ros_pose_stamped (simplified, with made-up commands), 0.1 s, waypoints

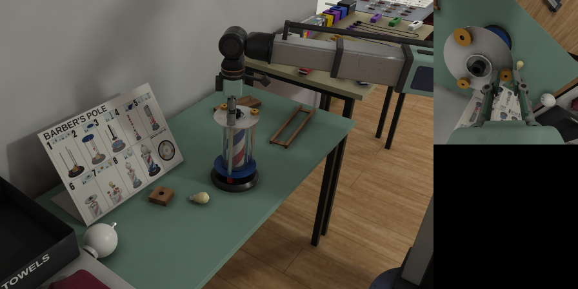R 344 -676 268, 0 0 -100, 81 59 0, 25. Base. Camera 1225 -81 893, -67 -49 -56, -59 80 0
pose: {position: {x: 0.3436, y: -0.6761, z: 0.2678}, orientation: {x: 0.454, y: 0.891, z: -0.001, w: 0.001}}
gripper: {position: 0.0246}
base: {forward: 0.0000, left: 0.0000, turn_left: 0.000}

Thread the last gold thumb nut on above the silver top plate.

pose: {position: {x: 0.3431, y: -0.6763, z: 0.2685}, orientation: {x: 0.077, y: 0.997, z: -0.001, w: 0.001}}
gripper: {position: 0.0308}
base: {forward: 0.0005, left: 0.0001, turn_left: 0.000}
